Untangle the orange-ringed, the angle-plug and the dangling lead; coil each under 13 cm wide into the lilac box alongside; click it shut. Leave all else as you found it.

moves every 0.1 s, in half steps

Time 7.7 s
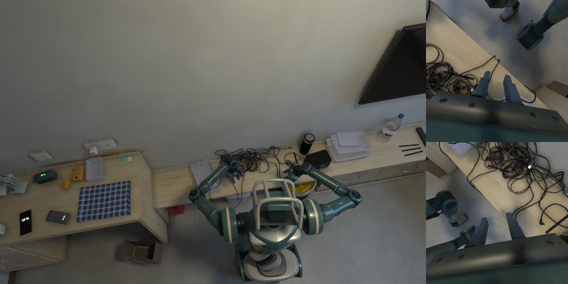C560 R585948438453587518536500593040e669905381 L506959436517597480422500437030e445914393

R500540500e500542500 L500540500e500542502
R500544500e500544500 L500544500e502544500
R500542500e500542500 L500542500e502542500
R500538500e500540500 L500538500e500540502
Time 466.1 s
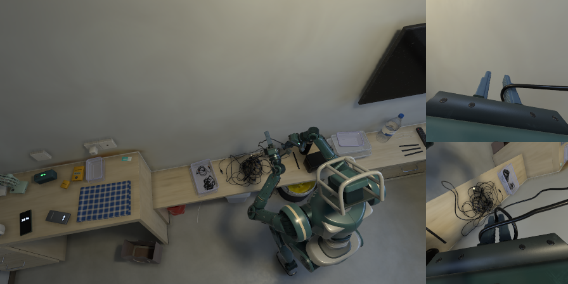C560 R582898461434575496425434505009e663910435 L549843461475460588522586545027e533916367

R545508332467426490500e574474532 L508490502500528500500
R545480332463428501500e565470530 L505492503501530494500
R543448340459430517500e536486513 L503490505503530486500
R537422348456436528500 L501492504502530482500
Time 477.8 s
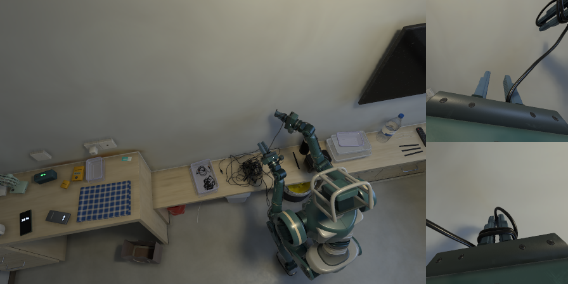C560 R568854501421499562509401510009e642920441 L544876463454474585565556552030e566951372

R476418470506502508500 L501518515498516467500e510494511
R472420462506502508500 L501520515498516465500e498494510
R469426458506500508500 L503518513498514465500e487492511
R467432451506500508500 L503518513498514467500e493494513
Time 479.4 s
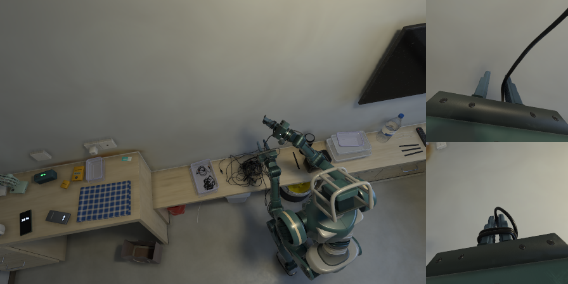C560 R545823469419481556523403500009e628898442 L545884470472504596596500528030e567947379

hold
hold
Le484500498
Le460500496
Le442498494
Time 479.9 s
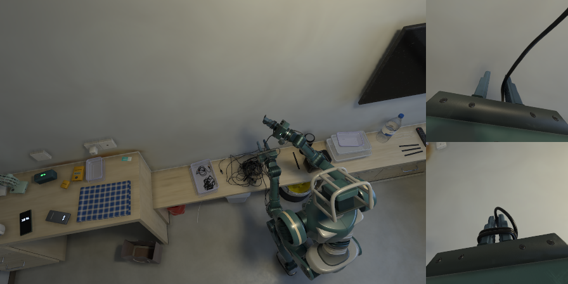C560 R545823469419481556523403500009e628898442 L545884470472504596596500528030e563947378

Le436494493
Le434490492
R497498503 L500524502496500499500e453500482
R492492506 L497560503490500498500e481516467
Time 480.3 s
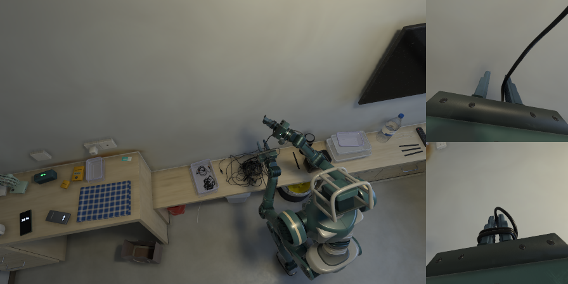C560 R545823469419481556523403500009e628898442 L545886470472504596596500528030e551946376

R487488509 L497588503486500497500e501526455
R486488509e502478507 L497596503486500497500
R485488511e506474510 L497596503486500497500
R487488511e508474510 L497592503486500497500
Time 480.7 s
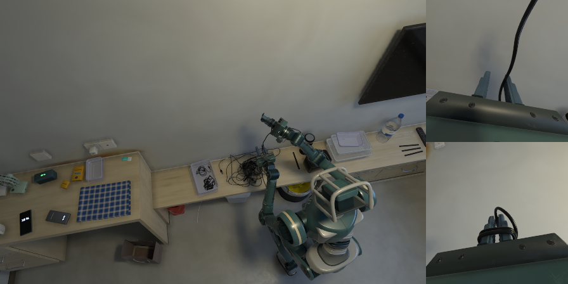C560 R542821471419481556523403500009e628894443 L544905471472514595596500528030e552952367

R486488509e503480505 L497592503485500494500
R487488509 L497594503485500494500
R490490508 L497594503486500497500
L498592501486500497500
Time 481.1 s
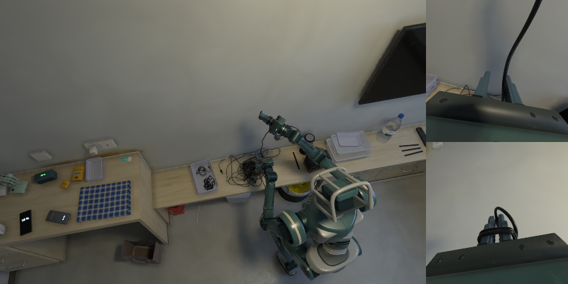C560 R540818473419481556523403500009e628890443 L544922471473524593596500528030e553955360

L498592501486500497500
L497592503487500495500
L498570501488500497500
L500534500
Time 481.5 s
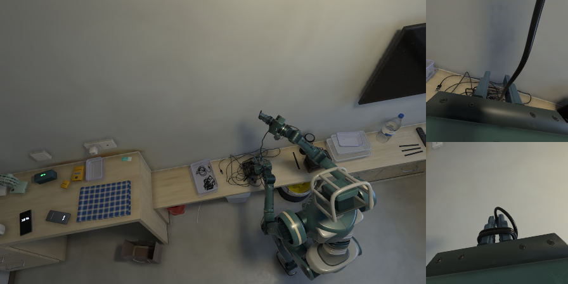C560 R539818473419481556523403500009e628890443 L543942472473534590596500528030e555957355

L500506500
hold
hold
hold
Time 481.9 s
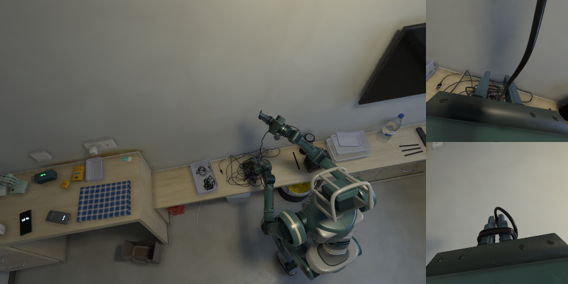C560 R539818473419481556523403500009e628890443 L543943472473535590596501528030e555957355

hold
hold
L499518504504500501482
L498536510508500502500
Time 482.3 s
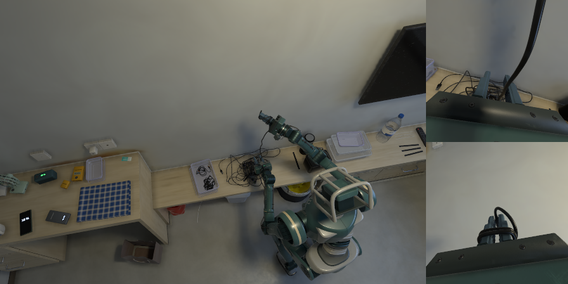C560 R540818473419481556523403500009e628890443 L543944472473534590596501528027e555957354

L497546512510500502500
L496544509510500502500e500502484
L496544509510500502500e497500485
L495544511510500502500e498500489
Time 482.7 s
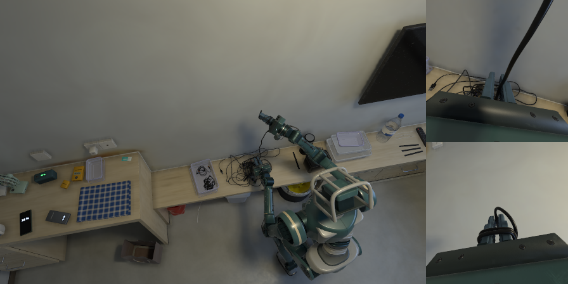C560 R539818473419481556523403500009e628890443 L542953475473527592596500528012e556958351

L497544512510500502500e499502494
L498542510508500502500e499502496
L499526504
L500510502502500500500
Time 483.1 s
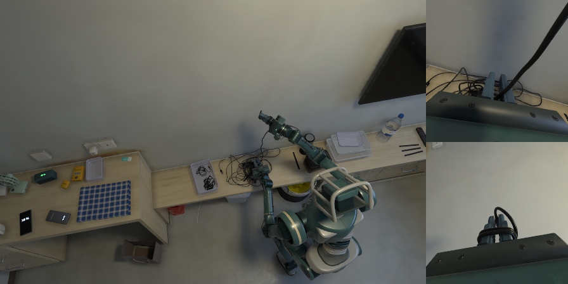C560 R539818473419481556523403500009e628890443 L542961477472522594596500528012e556958350

hold
L500500500
hold
R500498500
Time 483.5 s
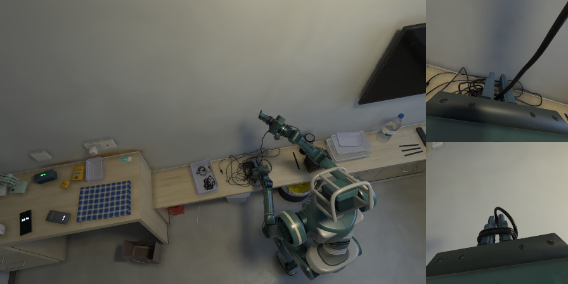C560 R540818473419481556523403500009e628890443 L542961477472521594596500528012e557958350

R502494500
R504490501498500500500
R504488501
R504488499499500498500
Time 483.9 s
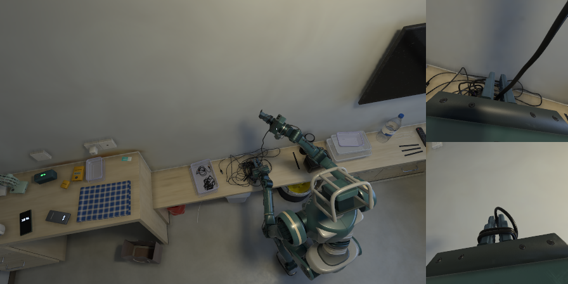C560 R540817473419481556523403501009e628888443 L542961477472521594596500528012e557958350

R502488499
R504488501
R504488501
R504488501
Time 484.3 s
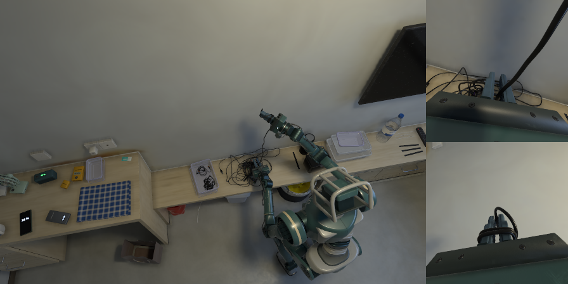C560 R541814473419482556522403501009e628886444 L542961477472521594596500528012e557958350

R502490500499500498500
R504490501
R504488501
R504488501
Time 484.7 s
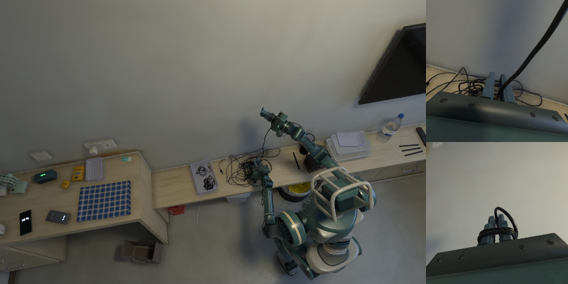C560 R541812473419483556521402502009e628884444 L542961477472521594596500528012e557958350

R502488500
R504488501
R504488501
R504488501
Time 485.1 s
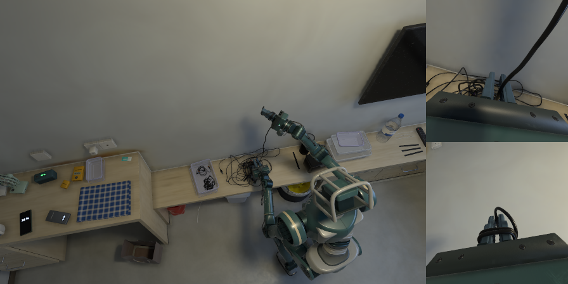C560 R542810473419483556521402502009e628882444 L542961477472521594596500528012e557958350

R502488500
R504488501
R504488501
R504488501
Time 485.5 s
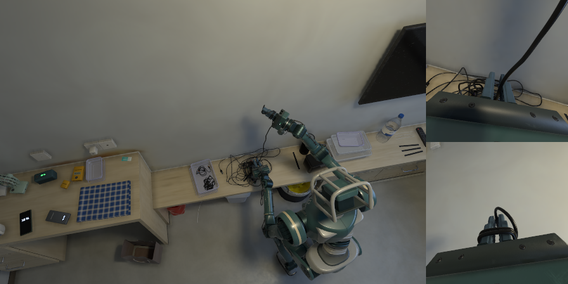C560 R543807474419483556522402502009e629880444 L542961477472521594596500528012e557958350

R502486499
R502488499
R504488501
R504488501
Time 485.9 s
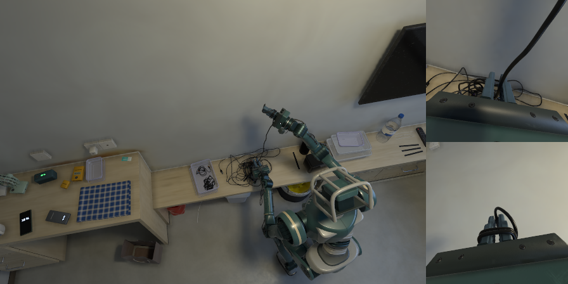C560 R543805473419483556521402502009e629878444 L542961477472521594596500528012e557958350

R504488501
R504488501
R504488501
R504488501
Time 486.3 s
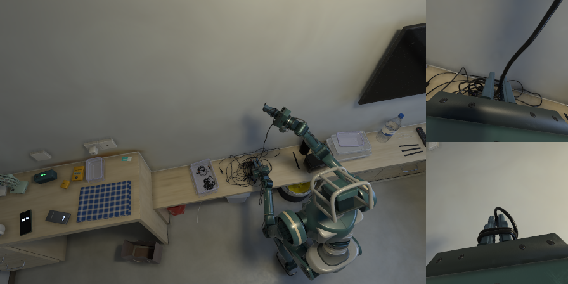C560 R544802474419483556522402502009e629875444 L542961477472521594596500528012e557958350

R502488500502500500500
R504488501
R504486501
R504486499
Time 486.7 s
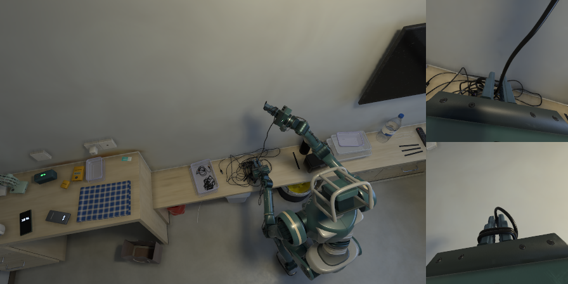C560 R545800474419482556522402501009e629874444 L542961477472521594596500528012e557958350

R502488499
R502490500
R504488501
R504486501
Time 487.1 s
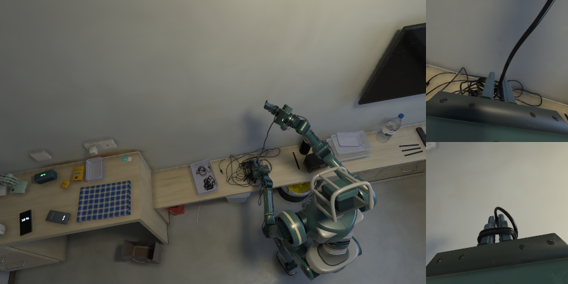C560 R545798474419482555522402501009e629872444 L542961477472521594596500528012e557958350

R504486501
R504488501
R504488499
R504486501
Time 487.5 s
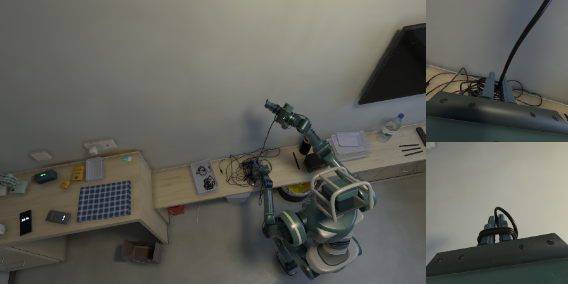C560 R546795474419482556522402501009e629870443 L542961477472521594596500528012e557958350

R504486501500500500500
R504488499
R504486499
R504486501
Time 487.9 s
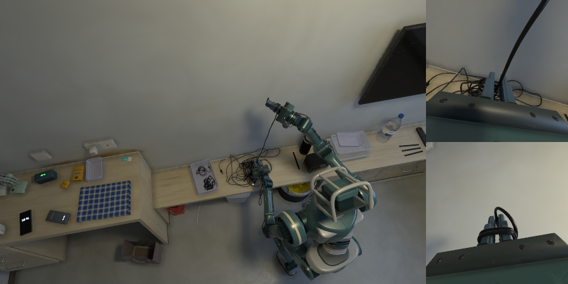C560 R547793474419482555523403501009e630868443 L542961477472521594596500528012e557958350

R504486501
R500500500 L500500500
hold
hold
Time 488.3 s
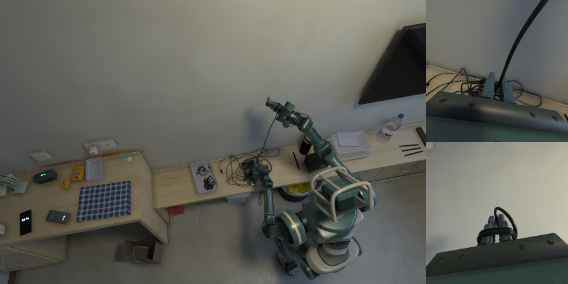C560 R547792474419482555523403501009e630867443 L542961477472521594596500528012e557958350

R498500500
hold
hold
L499502506
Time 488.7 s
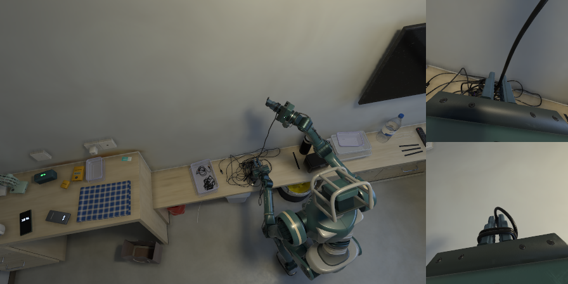C560 R547792474419482555522403501009e630867443 L542961477472521594596500528012e557958350

L497502514
L496502517
L496504516e490496514
L498504510e490496508
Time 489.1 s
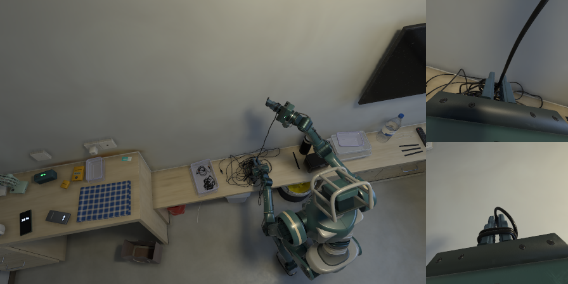C560 R547792474419482555522403501009e630867443 L541961480472521594596500528012e556957353

hold
hold
hold
hold
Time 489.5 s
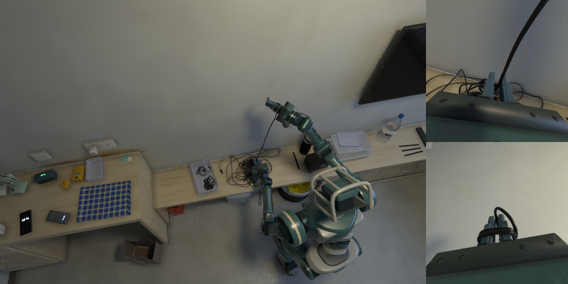C560 R547792474419482555523403501009e630867443 L541961480472521594596500528012e555957353

R502496500
R506492499500500500500
R508490500
R508488500502502500500
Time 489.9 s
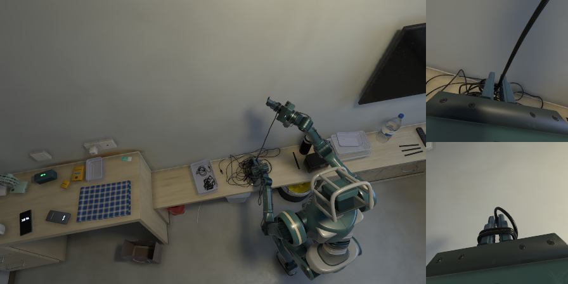C560 R548791474419481555523403501009e630867443 L541961480472521594596500528012e555957353

R506486499
R507486498500500500500
R508486500
R508486500500500500500
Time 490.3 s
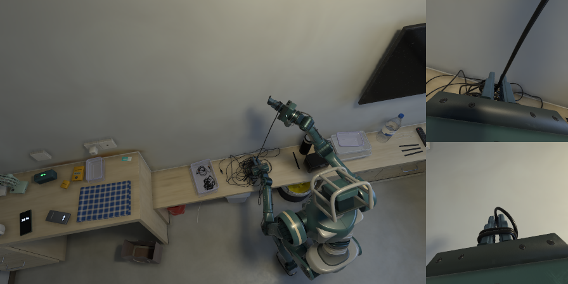C560 R549789474419480556524403501009e630866443 L541961480472520594596500528012e555957353

R506486499
R507486498502500500500
R509486498
R508486500
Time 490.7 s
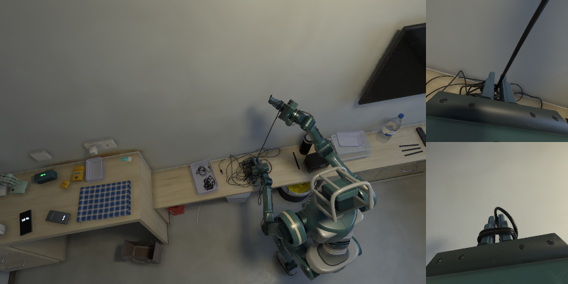C560 R550787474420478556526403500009e631865443 L541960480473520594596500528012e555957354

R508484500500500498500
R509484498
R498502500 L500500500500500500500
R494506499
